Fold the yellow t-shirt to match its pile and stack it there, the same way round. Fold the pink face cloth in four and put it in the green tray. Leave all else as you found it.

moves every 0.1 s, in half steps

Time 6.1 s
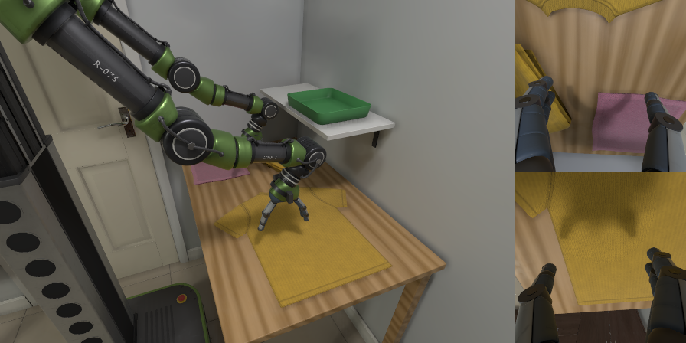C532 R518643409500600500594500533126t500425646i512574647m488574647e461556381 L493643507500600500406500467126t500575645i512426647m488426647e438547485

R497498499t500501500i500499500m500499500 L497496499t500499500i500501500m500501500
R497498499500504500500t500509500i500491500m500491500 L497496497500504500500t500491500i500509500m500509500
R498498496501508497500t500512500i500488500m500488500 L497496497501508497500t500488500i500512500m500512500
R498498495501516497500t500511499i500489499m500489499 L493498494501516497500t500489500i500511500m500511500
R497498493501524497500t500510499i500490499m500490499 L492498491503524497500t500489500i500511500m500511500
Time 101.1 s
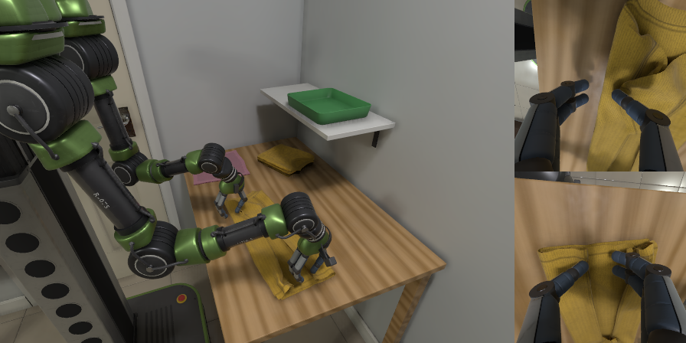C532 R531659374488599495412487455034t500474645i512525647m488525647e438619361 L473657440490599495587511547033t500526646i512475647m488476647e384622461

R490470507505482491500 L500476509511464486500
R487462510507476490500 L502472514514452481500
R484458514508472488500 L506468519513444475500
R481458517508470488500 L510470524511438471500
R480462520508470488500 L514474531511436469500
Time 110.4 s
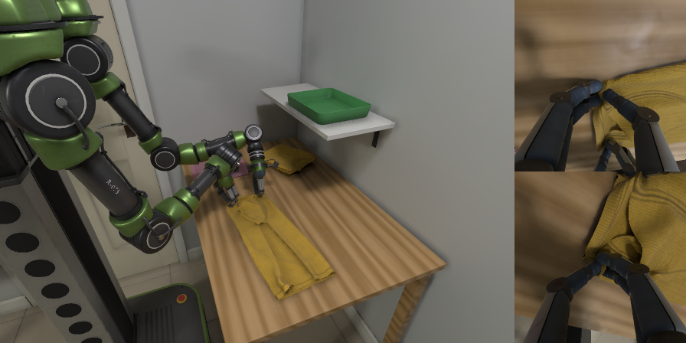C532 R471664461517598501577487437000t500495644i512503646m488508646e427619378 L500664475502600491519491402000t500511645i512495647m488497646e412615473

Ri500469480m500469482 L497504497t500462473i500533478m500530480
Ri500470480 Lt500464475i500532479m500528482
hold
Lt500466476
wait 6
R498496496 L498496496
R500488491502502499500 L501488493502498499500
R503476486504504498500 L503476488
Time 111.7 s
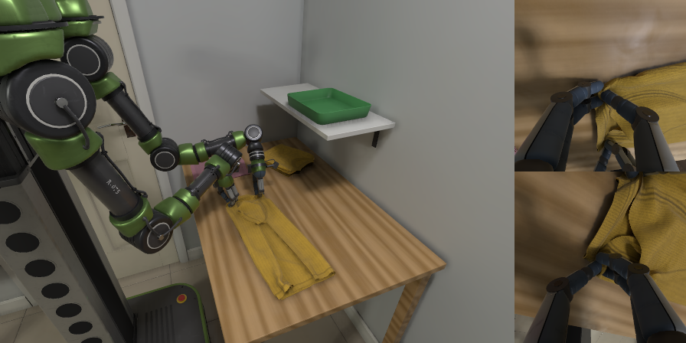C532 R471663461517598501577487437000t500496644i512503646m488508646e427619378 L500664475502600491519491402000t500509643i512496647m488498645e412615473

R505466481505506498500 L507464482503496497500
R507452475507508497500 L509452476505496496500
R509446470508510494500 L511444471505494496500
R511442465510510493500 L513440466505494496500
R514442461510510493500 L516440462504494494500
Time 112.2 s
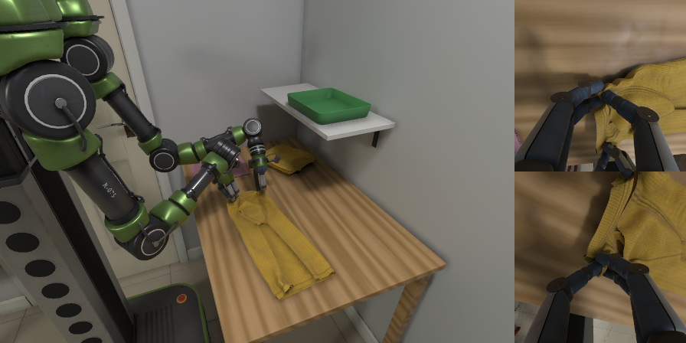C532 R472654456520598505573488432000t500496644i512502646m488508646e425620374 L502654470505600494522493403000t500509643i512496647m488499645e412615471

R516442458510512493500 L519442459504492494500
R518444455511512495500 L521442458504492494500
R517446453511512495500 L520444456504492494500
R518448451511512495500 L521446454504494494500
R520452450510512493500 L522450451504494494500
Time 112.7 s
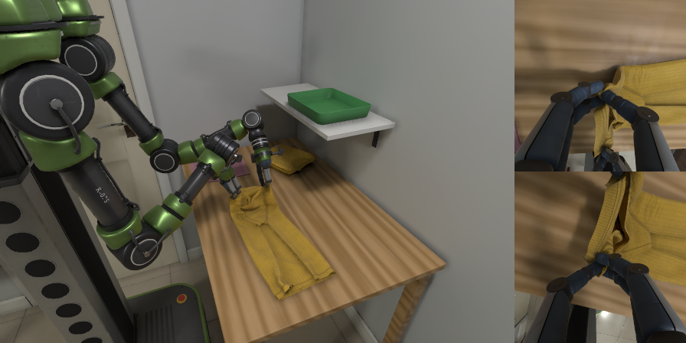C532 R476643447525596511567492426000t500496644i512502646m488508646e422621368 L507643462509600498527495404000t500509643i512496647m488499645e415614468

R520454450510512493500 L523454448504494494500
R521458447511512495500 L523458448505492496500
R521460447510512498500 L523460448505492496500
R522464445508512499500 L524462446503492497500
R523466444509512500500 L523466444501492497500
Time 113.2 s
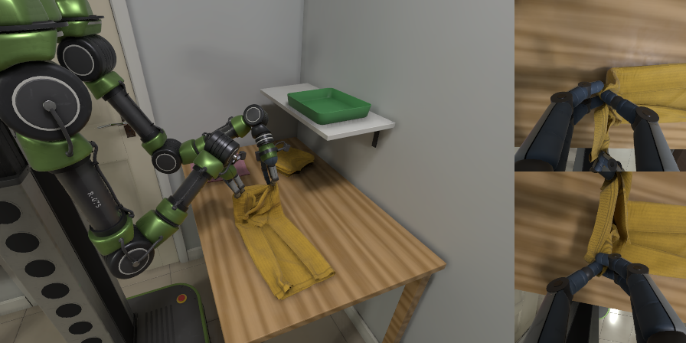C532 R481634437528595516560496420000t500496644i512502646m488508646e419622363 L512634452512599501532497405000t500509643i512496647m488499645e419612464

R524470441509514500500 L525468443501492497500
R524472441510514502500 L525470443
R526474439507514501500 L526472440502494499500
R526474439507512501500 L526472440502492499500
R523478444507510501500 L525478443
